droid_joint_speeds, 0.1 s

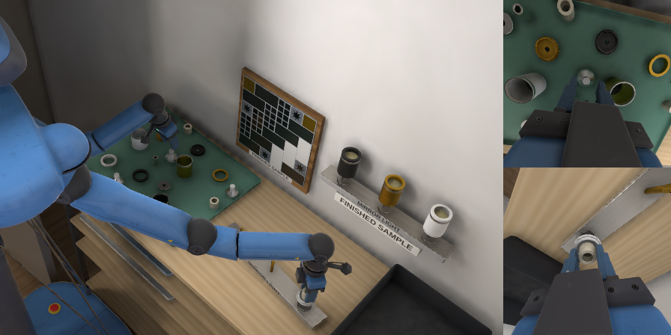R joints 52 56 42 0 -98 166, 478 -720 97, 0 0 -100, 61 79 0, 35. L joints -24 29 90 -7 -103 20, 608 13 93, 29 0 -96, -1 -100 0, 38. Torso joints 680. Base. Camera -368 -1126 1573, 54 42 -73, 68 -73 8

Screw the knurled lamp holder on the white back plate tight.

[0.00, 0.03, -0.08, 0.00, 0.05, 0.02, 0.56, -0.01, 0.01, -0.03, -0.01, 0.01, 0.01, 0.59, 0.000, 0.000, 0.000, 0.00]
